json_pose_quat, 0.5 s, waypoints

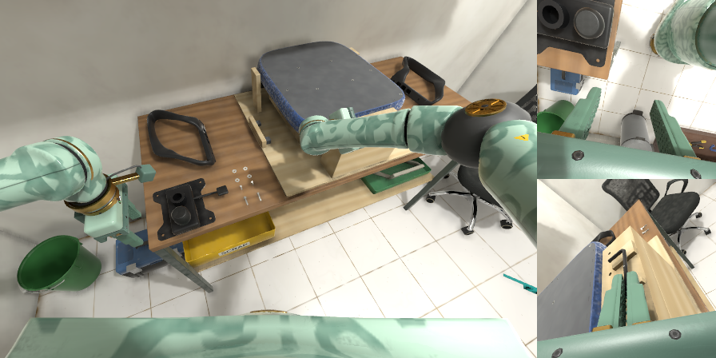R 603 -284 1014, 48 -83 -30, -81 -28 -51, 4. L 306 288 997, 1 -1 -100, -93 -37 0, 57. Base. Head 0 54. Camera 113 0 1447, 58 0 -81, 0 -100 0
{"right": {"position": [0.603, -0.284, 1.014], "rotation": [0.140, 0.557, -0.583, 0.575], "gripper": 0.004}, "left": {"position": [0.306, 0.288, 0.997], "rotation": [0.000, 0.827, -0.562, 0.004], "gripper": 0.057}, "base": [0.000, 0.000, 0.000], "head": [0.001, 0.950]}

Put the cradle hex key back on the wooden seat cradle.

{"right": {"position": [0.605, -0.286, 1.008], "rotation": [0.136, 0.559, -0.581, 0.575], "gripper": 0.000}, "left": {"position": [0.306, 0.289, 0.997]}, "base": [0.000, 0.000, -0.001], "head": [0.001, 0.957]}
